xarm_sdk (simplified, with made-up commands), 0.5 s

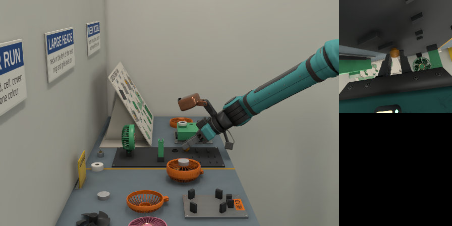R 726 -90 31, 76 20 -62, -26 97 0, 22. Base. Camera 77 1109 509, 50 -83 -26, -86 -52 1
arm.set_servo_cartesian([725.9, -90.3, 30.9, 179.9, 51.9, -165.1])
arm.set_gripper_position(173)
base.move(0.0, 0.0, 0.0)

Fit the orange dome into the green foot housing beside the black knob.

arm.set_servo_cartesian([734.8, -111.7, 69.4, 180.0, 51.9, -165.0])
arm.set_gripper_position(2)
base.move(-0.1, 0.1, 0.0)
